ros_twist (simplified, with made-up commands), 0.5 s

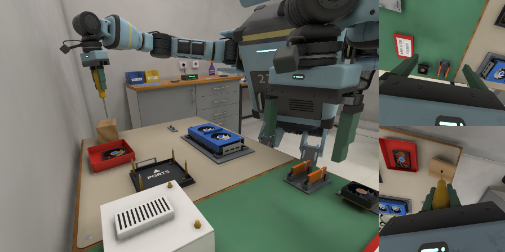R 611 -493 212, -1 1 -100, 8 -100 -1, 27. L 571 173 138, 0 0 -100, -35 -94 0, 110. Base. Camera 912 239 274, -69 -65 -32, -67 74 -6

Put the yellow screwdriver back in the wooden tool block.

right_twist: {linear: {x: 0.012, y: -0.005, z: -0.017}, angular: {x: 0.00, y: -0.01, z: 0.00}}
right_gripper: {position: 0.000}
left_twist: {linear: {x: 0.000, y: 0.000, z: 0.000}, angular: {x: 0.00, y: 0.00, z: 0.00}}
left_gripper: {position: 0.110}
cmd_vel: {linear: {x: 0.000, y: 0.000}, angular: {z: 0.000}}
